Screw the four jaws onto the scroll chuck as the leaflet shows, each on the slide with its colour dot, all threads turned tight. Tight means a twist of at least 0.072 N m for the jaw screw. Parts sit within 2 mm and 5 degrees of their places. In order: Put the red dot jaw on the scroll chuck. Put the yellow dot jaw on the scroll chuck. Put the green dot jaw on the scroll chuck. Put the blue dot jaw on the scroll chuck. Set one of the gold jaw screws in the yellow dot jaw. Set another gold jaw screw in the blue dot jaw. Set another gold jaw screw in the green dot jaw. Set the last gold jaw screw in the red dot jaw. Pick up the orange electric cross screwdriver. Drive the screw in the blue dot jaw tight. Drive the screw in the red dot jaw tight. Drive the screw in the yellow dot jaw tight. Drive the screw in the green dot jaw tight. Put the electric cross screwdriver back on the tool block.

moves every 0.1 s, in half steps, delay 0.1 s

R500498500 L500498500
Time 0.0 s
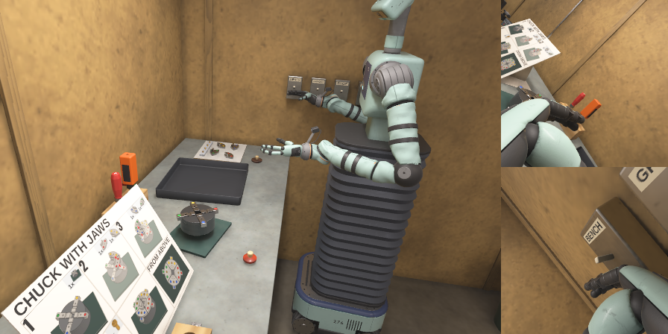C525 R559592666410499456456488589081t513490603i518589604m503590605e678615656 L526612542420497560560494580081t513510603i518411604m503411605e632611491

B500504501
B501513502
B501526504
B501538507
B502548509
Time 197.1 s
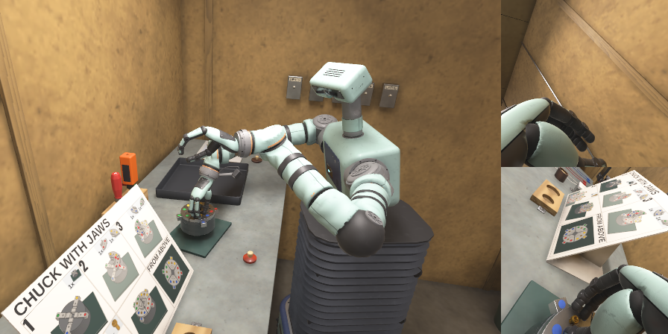C525 R470647470501600500443500418019t512521604i520553605m505553605e508616558 L469577425420558483552581529020t513477605i517444605m503445605e561596385

R503484503t501502501
R503470503t501503500
R504450502500500504500
R503434508498500508500t500501500i500501500
R497432540498502514500t500502500
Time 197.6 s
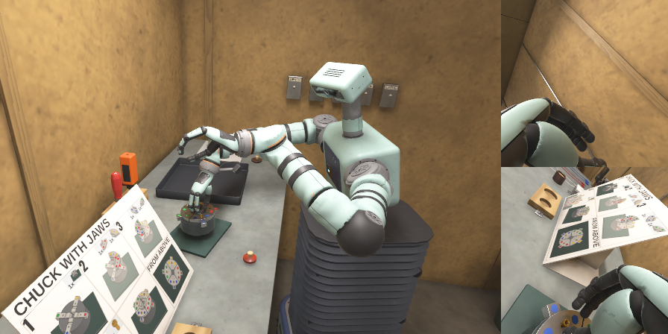C525 R470639471498600500443499418019t513522604i520553605m505554605e507611559 L469577424420558483552581529020t513477605i517444605m503445605e561596385

R492442575495506524500
R488462602491516535500e494516605
R487482615486528544500e507536615
R490490610483534547500t500501500e518544605
R492490600478538547500
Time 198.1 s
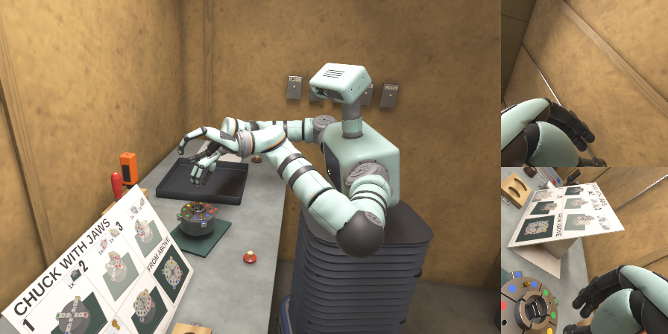C525 R466628494466594494436472429018t513524604i520554605m505554605e507615586 L469577425420558483552581529020t513477605i517444605m503445605e561597385

R493494592473540545500
R491492586468540540500m500499500
R491494588462540535500m500500501
R490494594456540533500e546568549
R485492605456540528500m500501500e551558552
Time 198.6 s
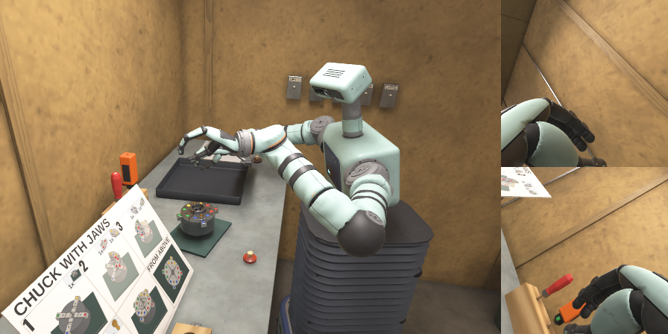C525 R462625519431571488434431470017t513525604i520554605m505554605e518633604 L469577425420558483552580529020t513477605i517444605m503445605e561597385

R484490612456536524500e555548554
R484490612462530516500e553526557
R485490605473522507500
R487490582481514502500
R493494554489508499500
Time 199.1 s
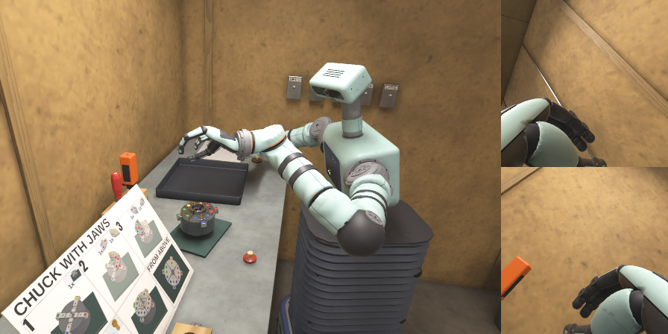C525 R457622548418556487443419513017t513525604i520554605m505554605e532639619 L469577425420558483552581529020t513477605i517444605m503445605e561597385

R496496527
hold
hold
R503498499500502500500
hold
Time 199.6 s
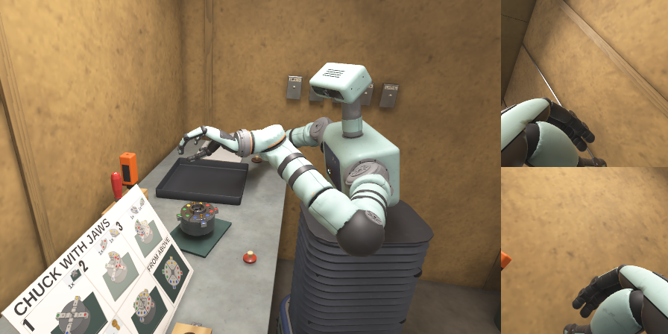C525 R456622553418556488443420516017t513525604i520554605m505554605e533639620 L469577425420558483552581529020t513477605i517444605m503445605e561597385

hold
B500499500
B498490500
R503496503 B496476500
B494466500
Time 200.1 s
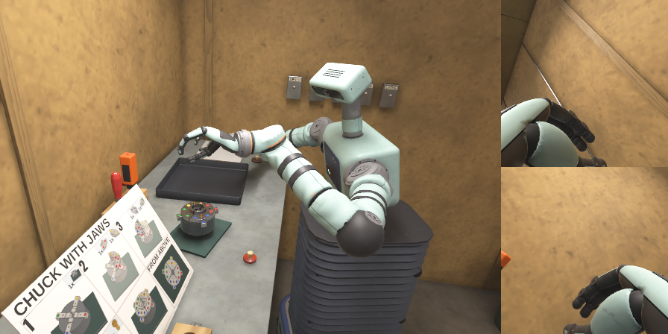C525 R457622554418556488443420516017t513525604i520554605m505554605e534639626 L469578426420558483552580529020t513477605i517444605m503445605e561597390

B494466500
B496475500
hold
hold
hold
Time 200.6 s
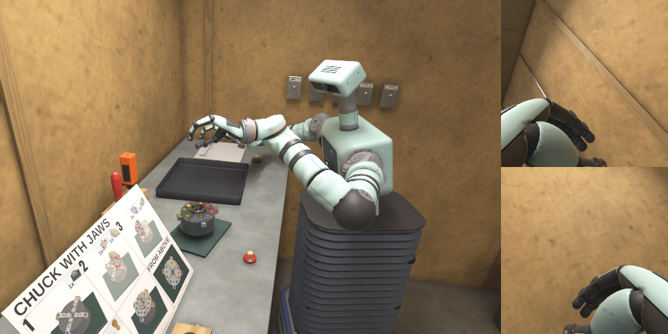C525 R458622570418556488443420517017t513525604i520554605m505554605e534639636 L470577442420558482552581528020t513477605i517444605m503445605e563597400

hold
hold
hold
hold
hold
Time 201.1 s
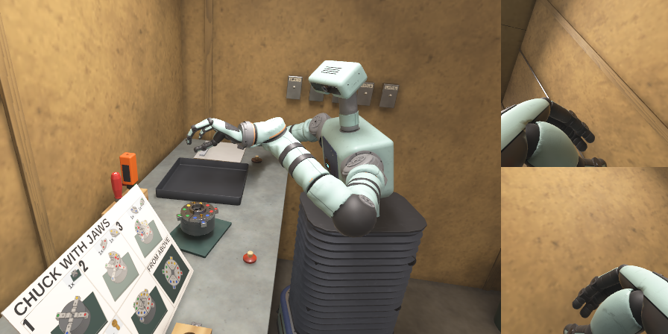C525 R458622569418556488443420517017t513525604i520554605m505554605e535639636 L470577441420558483552581528020t513477605i517444605m503445605e563597400

hold
E491499
E469497
E438494
E406491
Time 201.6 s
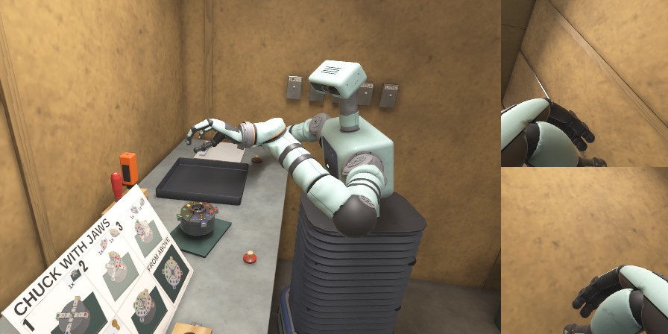C525 R458622568418556488443420517017t513525604i520554605m505554605e535639636 L470577440420558483552581529020t513477605i517444605m503445605e563597400

E379489
E361487
E353486
E355486
E368487
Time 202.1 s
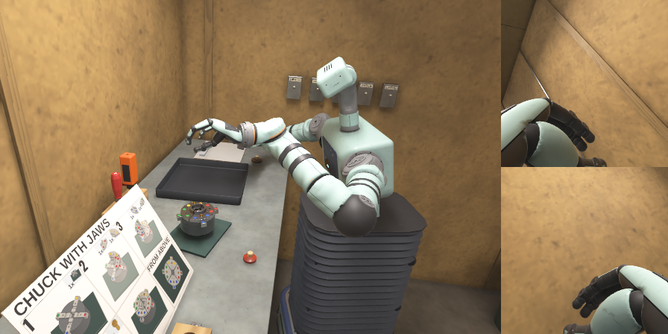C525 R458622568418556488443420517017t513525604i520554605m505554605e535639636 L470577440420558483552581529020t513477605i517444605m503445605e563597400

E390489
E420492
E454495
hold
hold
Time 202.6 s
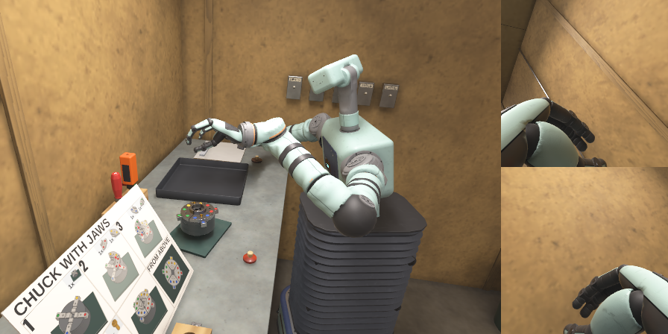C525 R458622568418556488443420517017t513525604i520554605m505554605e535639636 L470577440420558483552581529020t513477605i517444605m503445605e563597400

hold
hold
hold
hold
R501500517500500497500
R500502540501500493500
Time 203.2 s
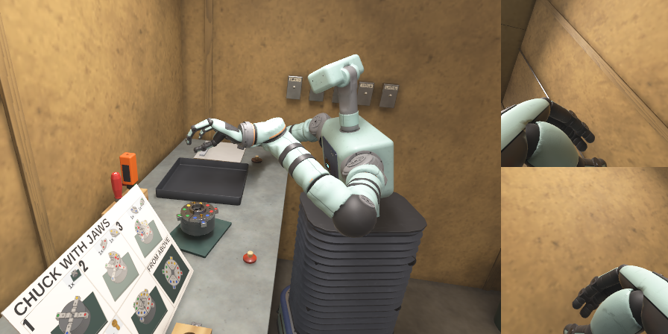C525 R458622570419557488442420517017t513525604i520554605m505554605e536638637 L470577440420558483552580529020t513477605i517444605m503445605e563597400

R499506565502500486500
R495510588503500479500e545438564
R492514604505500470500e550412567
R491514611506500460500e551398557
R491512611505502449500
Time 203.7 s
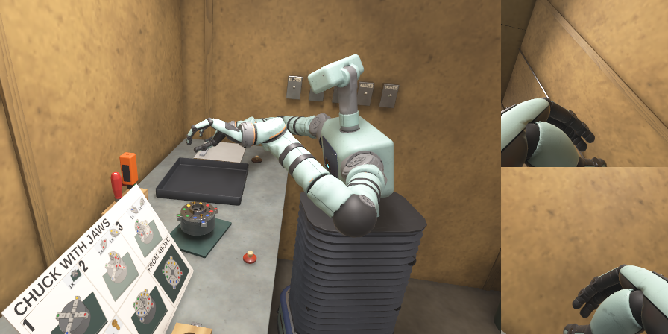C525 R456627594435576490424436513017t513525604i520554605m505555605e548619654 L470577441420558483552581529020t513477605i517444605m503445605e563597400

R489510613505506443500
R489510613505510443500
R488510611503514444500
R489512610501518450500
R492516610500522457500
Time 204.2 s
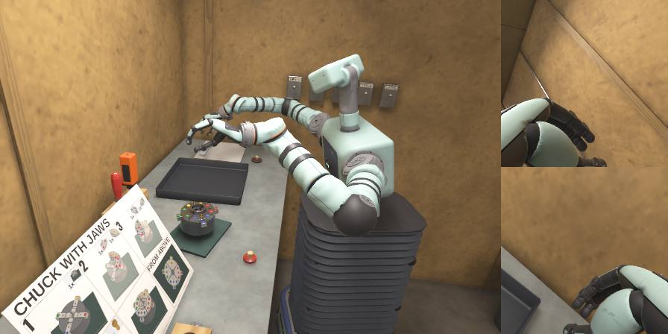C525 R453632626481598497404482522017t513525604i520554605m505555605e550602656 L470577440420558483552581529020t513477605i517444605m503445605e563597400

R493516611501526466500
R493518611503528476500
R493518611503526487500
R495520610502524494500
R496532602503522500500
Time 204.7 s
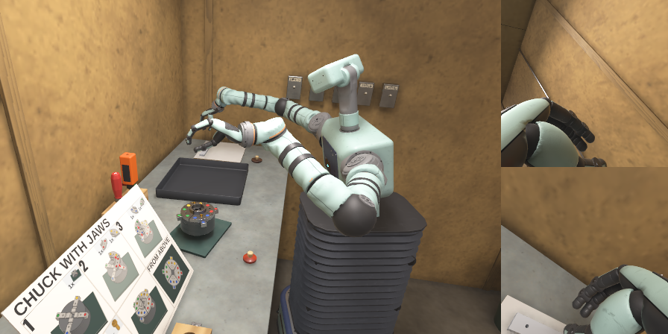C525 R450637658500600499410501544017t513525604i520554605m505555605e545604653 L470577441420558483552581529020t513477605i517444605m503445605e563597400

R495546591503518500500
R497562567503512500500
R500572540503508503500
R501562517
R503544503503502500500
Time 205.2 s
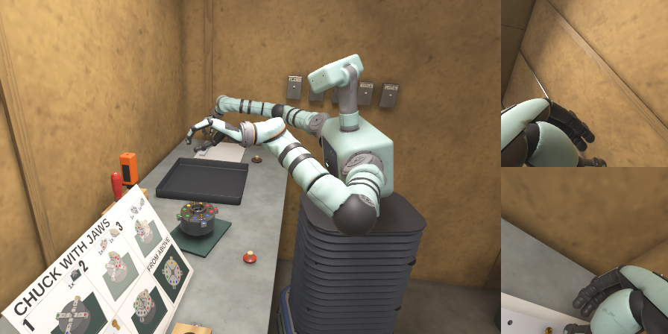C525 R449654675500600499415500553017t513525604i520554605m505555605e543611652 L470577441420558483552581529020t513477605i517444605m503445605e563597400

R503522497
hold
hold
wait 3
R503496497
hold
